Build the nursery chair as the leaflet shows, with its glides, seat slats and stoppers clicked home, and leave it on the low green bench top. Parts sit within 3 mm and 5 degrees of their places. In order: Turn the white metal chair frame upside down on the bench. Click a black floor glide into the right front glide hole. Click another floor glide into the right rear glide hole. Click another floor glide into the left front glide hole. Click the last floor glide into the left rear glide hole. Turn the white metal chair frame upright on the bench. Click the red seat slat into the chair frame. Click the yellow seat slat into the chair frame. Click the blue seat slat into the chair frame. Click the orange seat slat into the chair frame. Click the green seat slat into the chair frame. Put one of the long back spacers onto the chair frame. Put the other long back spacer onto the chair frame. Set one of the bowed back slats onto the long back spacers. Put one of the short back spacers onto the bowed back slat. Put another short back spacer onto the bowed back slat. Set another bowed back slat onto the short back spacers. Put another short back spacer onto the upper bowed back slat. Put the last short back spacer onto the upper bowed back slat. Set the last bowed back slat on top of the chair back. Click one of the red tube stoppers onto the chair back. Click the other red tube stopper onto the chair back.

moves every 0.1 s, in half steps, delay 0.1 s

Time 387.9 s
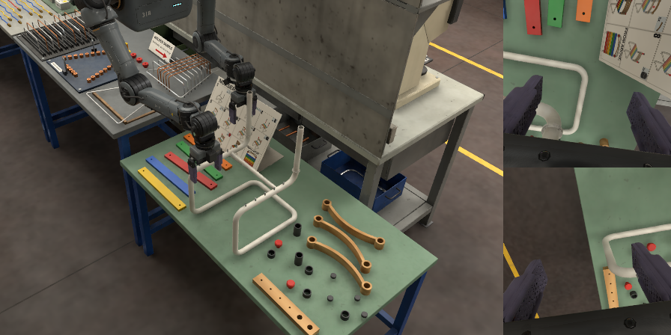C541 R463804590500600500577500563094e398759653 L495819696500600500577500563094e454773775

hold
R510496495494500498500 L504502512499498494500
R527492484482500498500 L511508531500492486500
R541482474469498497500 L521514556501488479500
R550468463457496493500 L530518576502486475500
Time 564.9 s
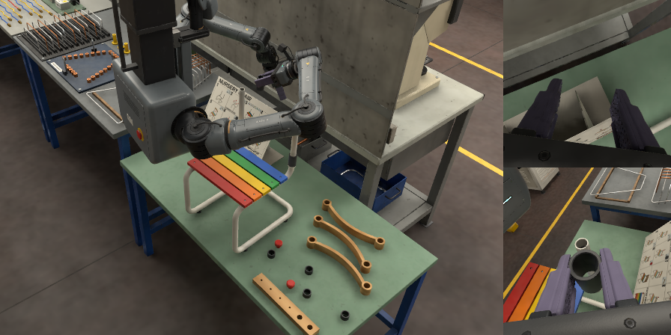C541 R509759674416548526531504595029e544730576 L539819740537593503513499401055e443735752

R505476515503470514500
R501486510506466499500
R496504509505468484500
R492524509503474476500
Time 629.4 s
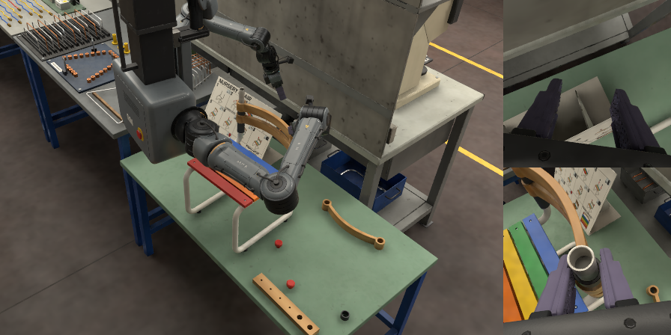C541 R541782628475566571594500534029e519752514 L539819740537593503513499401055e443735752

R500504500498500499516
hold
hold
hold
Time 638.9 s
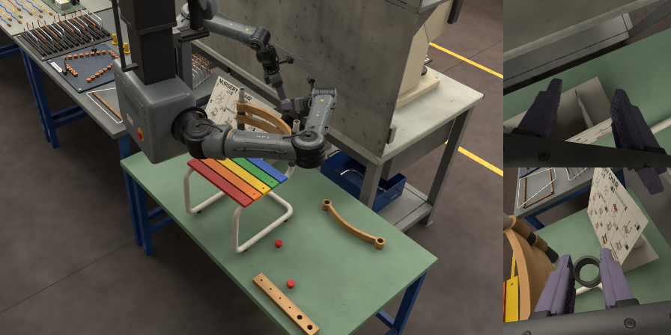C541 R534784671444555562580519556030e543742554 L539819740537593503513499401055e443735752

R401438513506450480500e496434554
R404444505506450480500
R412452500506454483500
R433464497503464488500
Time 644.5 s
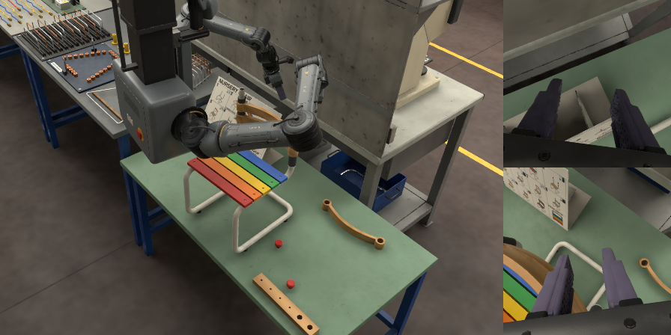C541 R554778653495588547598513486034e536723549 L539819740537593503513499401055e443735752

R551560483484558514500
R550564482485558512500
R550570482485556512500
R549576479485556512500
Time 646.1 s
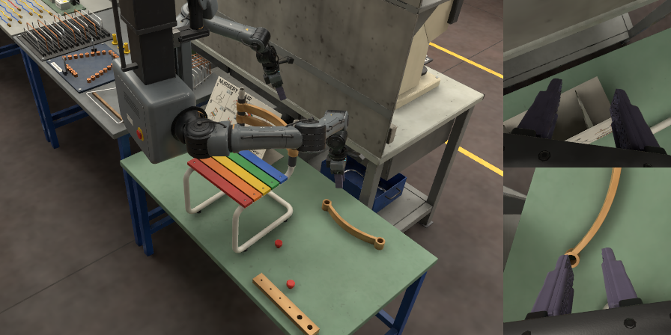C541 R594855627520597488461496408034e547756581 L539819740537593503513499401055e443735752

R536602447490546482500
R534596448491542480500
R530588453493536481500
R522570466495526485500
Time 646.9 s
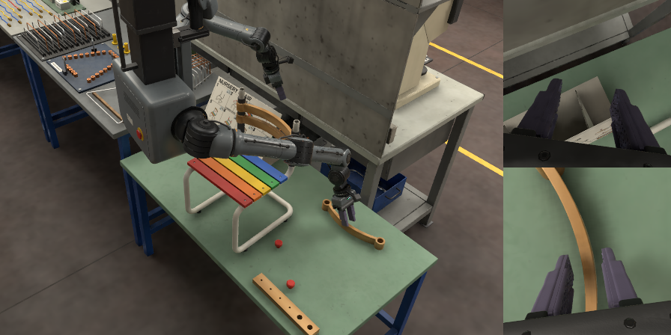C541 R604886611528591469425500434034e541779593 L539819740537593503513499401055e443735752

hold
R500516500
R500530500
R500534500499498502500
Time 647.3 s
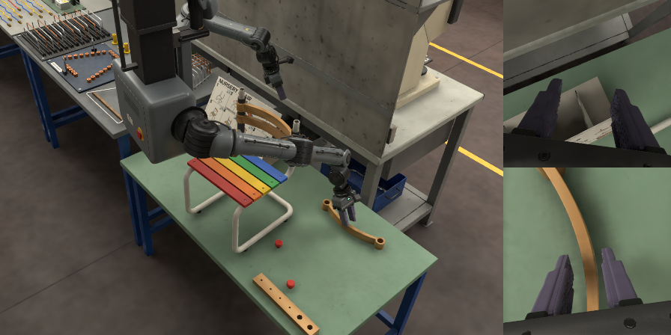C541 R605888611528591469425500434034e540782595 L539819740537593503513499401055e443735752

R502528501
R502518501
hold
hold
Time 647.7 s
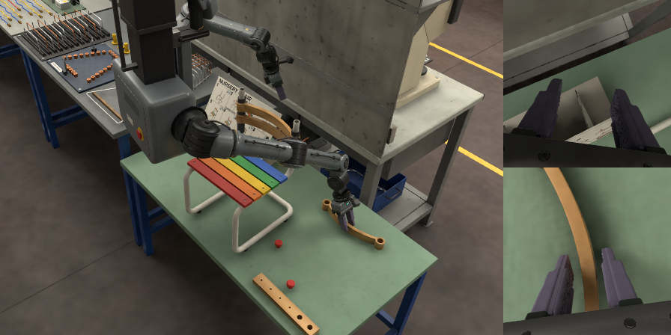C541 R605894611527591469425499433034e537786599 L539819740537593503513499401055e443735752

R500498500500500500466
hold
hold
hold
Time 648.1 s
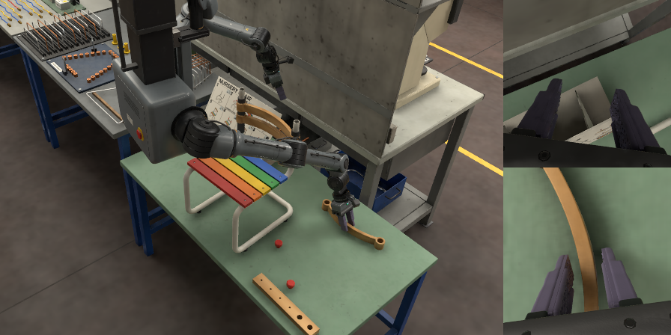C541 R605893611527591469425499433034e537786599 L539819740537593503513499401055e443735752

hold
hold
hold
hold
hold
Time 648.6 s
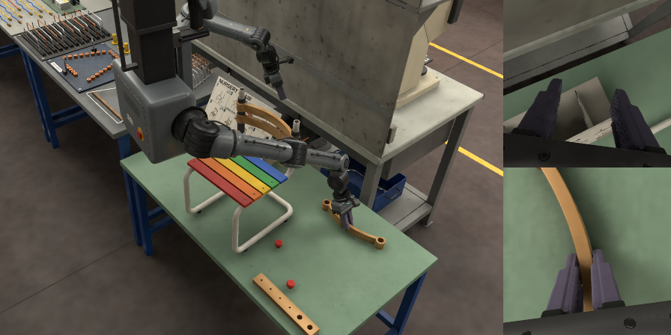C541 R605893611527591469425500433015e537786599 L539819740537593503513499401055e443735752

hold
R498478499
R499452497
R508426495504494500500e537424443
R509410494511488505500
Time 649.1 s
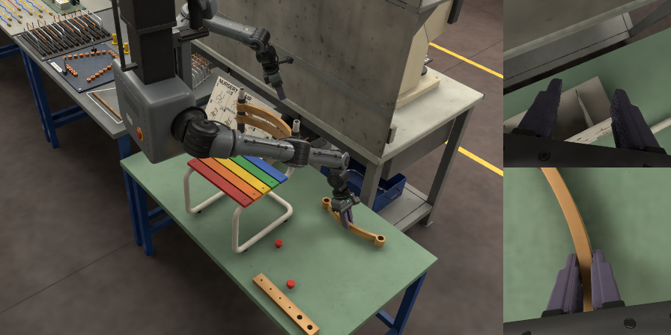C541 R604886611528591469426500433015e543776591 L539819740537593503513499401055e443735752

R508396488516484508500
R509388487521478511500
R508386488523474512500
R505384492522472510500
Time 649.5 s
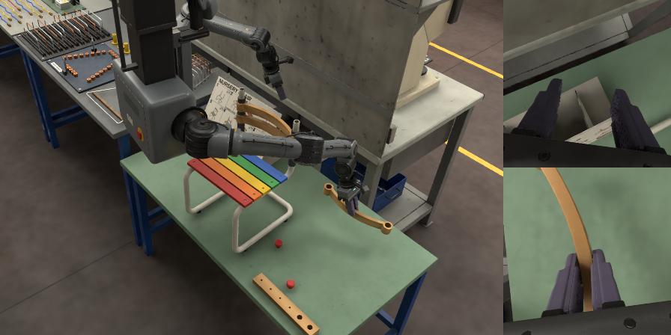C541 R606863609525596486436505423015e546758568 L539819740537593503513499401055e443735752

R500384496523468508500
R497382498523466508500e480440420
R496382500523466505500
R492380505524462503500
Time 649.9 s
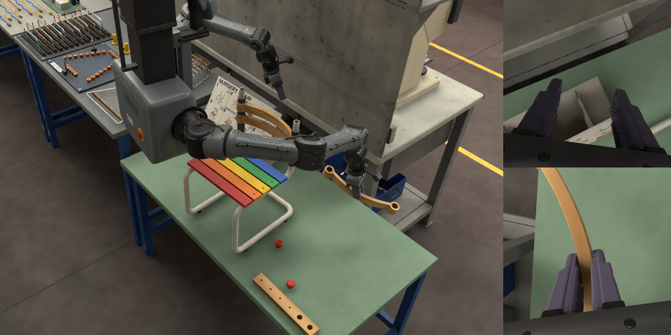C541 R606838608521598508456516412015e542745550 L539819740537593503513499401055e443735752

R485382509525460502500
R478382512524458499500
R472384518524454496500
R466386523523452494500
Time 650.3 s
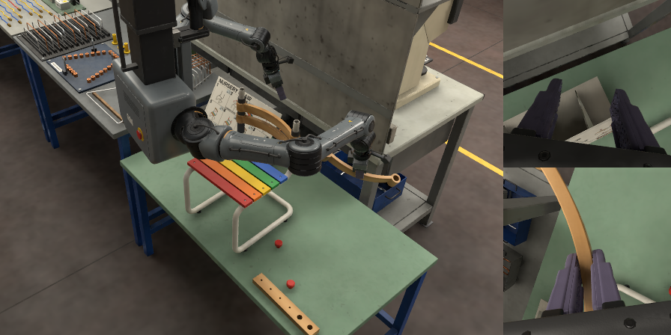C541 R602812610515594531485533407015e536739538 L539819740537593503513499401055e443735752

R458388528523450491500e475476465
R451392532523448486500e478478472
R445400538522448484500e480484475
R438408541519448481500
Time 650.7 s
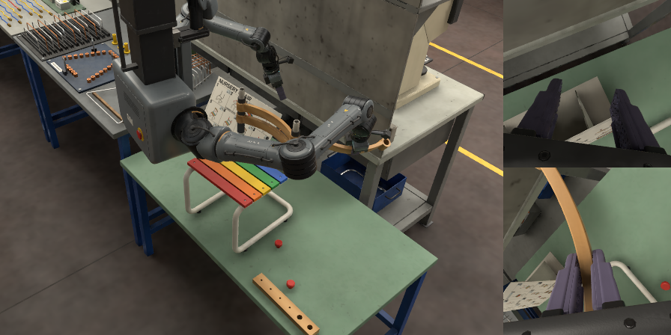C541 R592788616507586550523548415015e531735531 L539819740537593503513499401055e443735752

R433416545519446479500
R426424548517446478500
R423436550513448475500
R420444551512448474500
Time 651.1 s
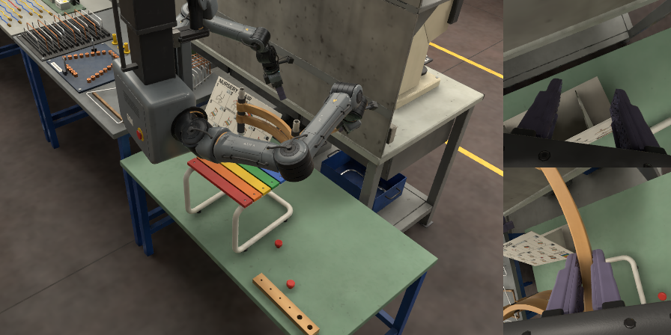C541 R576770626498579562562549439015e529733528 L539819740537593503513499401055e443735752

R418454550510448473500
R415462550508448472500
R415470550507448471500e501478510
R415478547504448472500e502474516
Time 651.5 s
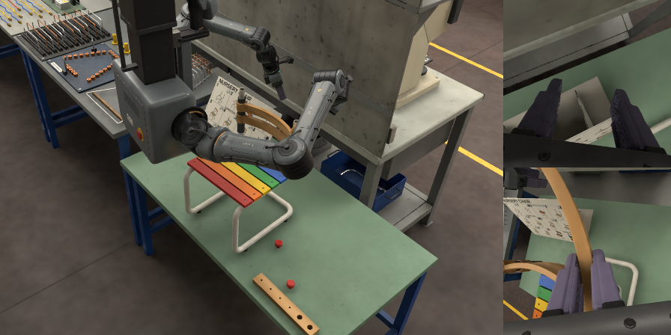C541 R558761637490576564589536472015e529730530 L539819740537593503513499401055e443735752

R416486541501448472500e505474522
R417492540498448473500e508472529
R421500535497448475500e509470534
R422504528495448475500e508466539
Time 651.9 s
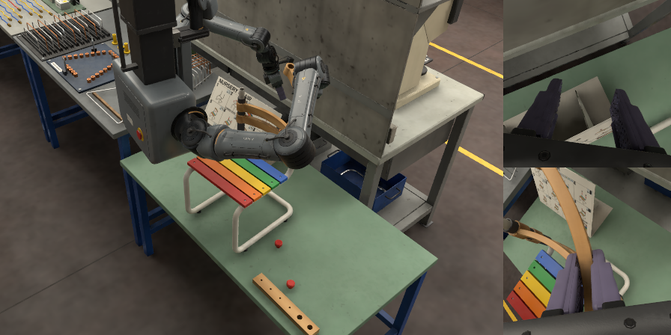C541 R539759646482579558598515511015e530723536 L539819740537593503513499401055e443735752

R427508522492448478500e507462545
R433514516490448482500
R441516507489448484500
R451514502488452485500
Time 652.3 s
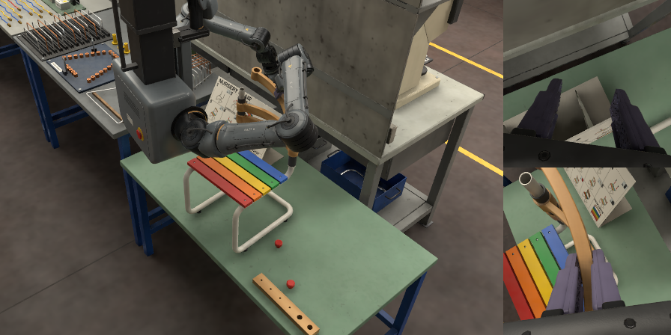C541 R523761651474586544587501549015e531715546 L539819740537593503513499401055e443735752

R465512499489464491500
R475508498493476496500
R488504500497488498500
hold
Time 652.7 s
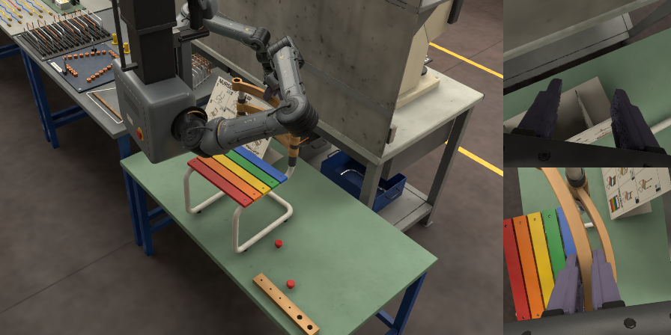C541 R516764651471590531572500569015e531711552 L539819740537593503513499401055e443735752

R501500498
hold
R502500501
R513502513
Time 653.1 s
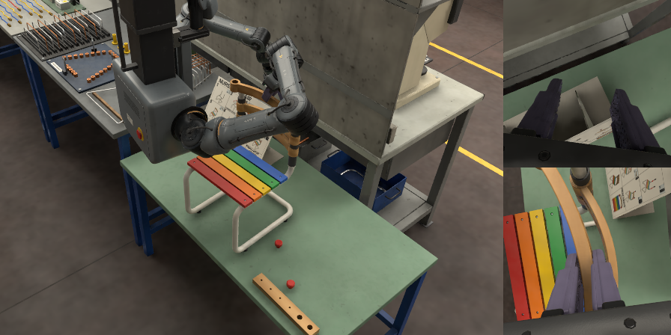C541 R516764650471590531572500569015e531711552 L539819740537593503513499401055e443735752

R525504523
R528504527498502499500
R524504525498502499500
R515508514
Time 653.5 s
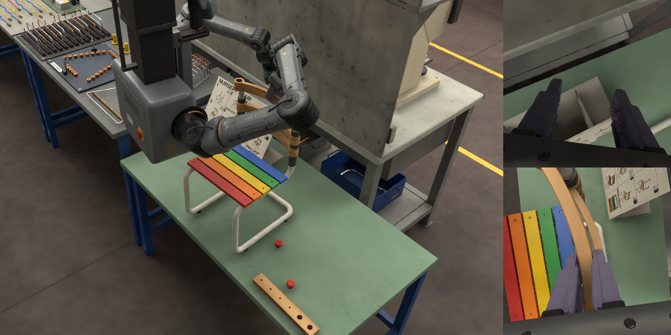C541 R521765655471591530573500569015e533710559 L539819740537593503513499401055e443735752

R507512504
R500512500
R500510500
R500506500
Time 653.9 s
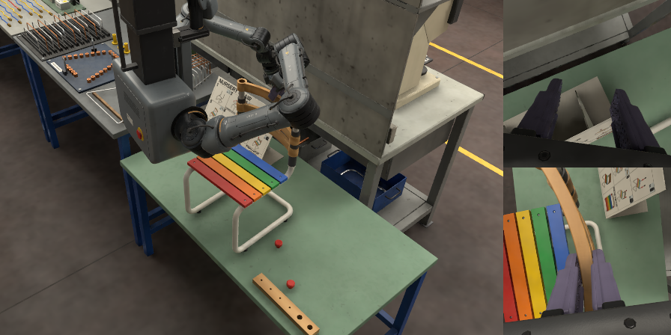C541 R522767656471591530573500569015e533711559 L539819740537593503513499401055e443735752

hold
hold
hold
R500518500e501502498
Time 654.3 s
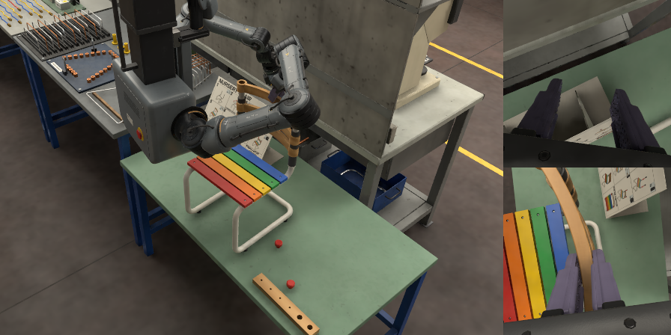C541 R522768656471591530573500569015e533711559 L539819740537593503513499401055e443735752

R500538500e504510498
R500536500
R500526500
R500512500
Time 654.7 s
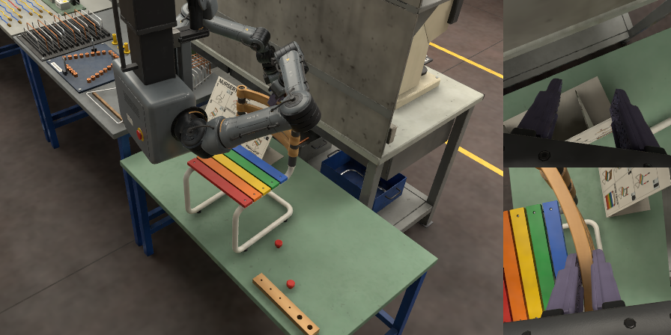C541 R522775657471591530573500569015e535714559 L539819740537593503513499401055e443735752

hold
R501500498
hold
hold
